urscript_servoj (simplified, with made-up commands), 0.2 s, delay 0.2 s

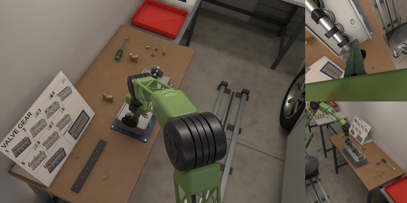R joints 14 32 96 0 51 60, 833 -193 143, 0 0 -100, -96 -28 0, 0. Torso joints 548. Base. Camera 287 197 1205, 45 -38 -81, -53 -84 11
servoj([0.2432, 0.5662, 1.6803, -0.0040, 0.8930, 1.0413])
rq_move(255)
set_torso([0.548])
set_base([0.000, 0.000, 0.0000])

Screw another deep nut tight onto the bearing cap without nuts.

servoj([0.2428, 0.5737, 1.6789, -0.0021, 0.8919, 1.7086])
set_base([0.000, 0.000, 0.0002])
